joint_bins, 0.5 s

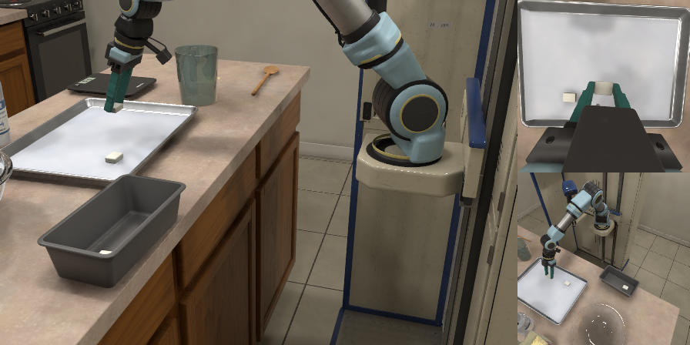R joints 68 33 -33 94 30 39 -22, 153 -769 100, -1 -35 -94, -100 1 0, 35. Torso joints 655. Camera 1266 -95 522, -87 -26 -43, -29 96 0

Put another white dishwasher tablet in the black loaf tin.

84 111 115 153 110 120 163 79 128
